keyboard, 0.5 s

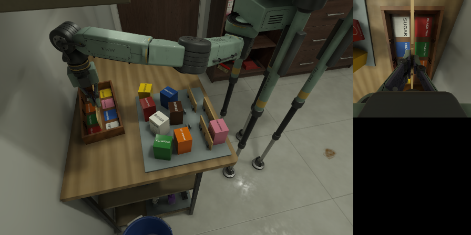R -306 511 528, 2 100 -3, -93 1 -35, 4. Base. Camera 1410, 0 75 66, 100 -1 0

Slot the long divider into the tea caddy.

> f9 w1 i1 j1 x4
